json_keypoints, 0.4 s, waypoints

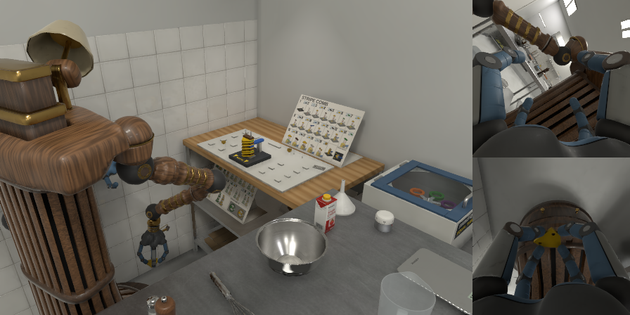R 340 41 406, -19 0 -98, -69 -71 13, 44, tips 0 -31 179, 32 0 179, 1 33 179, -35 0 178. L 258 94 988, -25 -92 30, 38 19 90, 138, tips 0 79 179, 78 0 179, 0 -79 179, -78 0 179. Base. Camera -675 -1124 1714, 76 48 -44, 52 -85 -2
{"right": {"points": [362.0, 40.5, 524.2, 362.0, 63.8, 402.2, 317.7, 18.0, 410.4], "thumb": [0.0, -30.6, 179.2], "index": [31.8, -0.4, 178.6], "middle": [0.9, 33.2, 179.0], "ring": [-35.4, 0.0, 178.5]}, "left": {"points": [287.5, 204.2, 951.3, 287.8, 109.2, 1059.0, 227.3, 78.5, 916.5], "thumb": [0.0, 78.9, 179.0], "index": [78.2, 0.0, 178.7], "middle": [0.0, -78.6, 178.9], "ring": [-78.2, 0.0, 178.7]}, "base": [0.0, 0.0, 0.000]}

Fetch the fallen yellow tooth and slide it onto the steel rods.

{"right": {"points": [403.9, -51.2, 638.0, 408.6, -31.8, 517.1, 361.8, -47.0, 523.0], "thumb": [0.0, -26.2, 177.1], "index": [26.4, -2.7, 176.5], "middle": [-0.1, 28.2, 177.0], "ring": [-30.4, -2.0, 176.5]}, "left": {"points": [287.5, 203.8, 951.4, 287.6, 108.6, 1058.9, 227.3, 78.2, 916.7], "thumb": [0.0, 78.6, 179.0], "index": [78.6, 0.0, 178.7], "middle": [0.0, -78.5, 178.7], "ring": [-78.6, 0.0, 178.7]}, "base": [0.1, -0.1, 0.000]}
